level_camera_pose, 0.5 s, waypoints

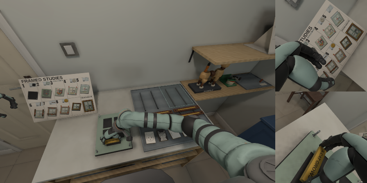R -139 608 239, 1 100 -1, -98 0 -19, 75, tips 12 -4 104, 21 83 105, 6 84 105. L -523 356 257, 0 100 0, -5 0 -100, 30, tips 12 -18 104, 17 -61 105, 4 -61 105. Base. Head -12 42. Camera 667, 0 69 72, 100 -1 0
R465652310501600499402500481075t500500500i500500500m500500500 L369589314500600500495500400030t500500500i500500500m500500500 B500500500 E500500

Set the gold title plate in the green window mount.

R466655310500600500402500480061t501517502i499492502m500494500 L369589314500600500495500400031
